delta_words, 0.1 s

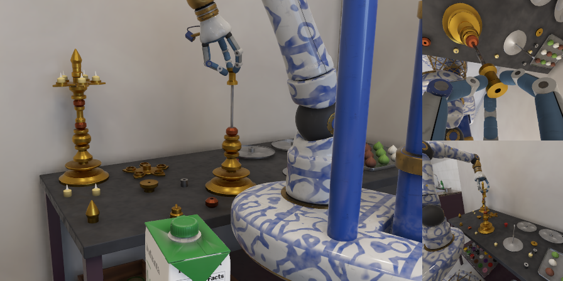R 52 98 1228, 39 91 14, 85 -41 33, 22, tips 0 -16 143, 20 8 145, -19 7 145. Base. Camera 443, 0 24 97, 100 0 0

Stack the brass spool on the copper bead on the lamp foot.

R down 38 tipaway 0 close 15t500500500i491499497m509499497 B500500500
